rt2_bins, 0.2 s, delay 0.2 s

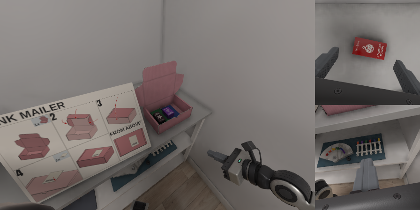R 353 -177 21, 55 61 -57, 74 -67 0, 0. L 286 779 65, 39 20 -90, 46 -89 0, 102. Base. Head 10 42. Camera 122 14 474, 73 13 -67, 17 -98 0

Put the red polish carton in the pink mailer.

0 128 128 128 128 128 128 255 133 131 115 129 128 129 20 128 128 128 128 128
